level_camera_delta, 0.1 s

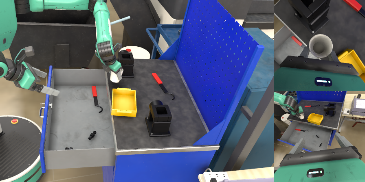R -235 661 818, 65 62 44, 57 -1 -82, 110. L 2 897 1241, 29 91 31, 72 1 -69, 58. Camera 1809, 8 62 78, 99 -13 0

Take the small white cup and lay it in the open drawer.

R500500500 L486499491494517506490
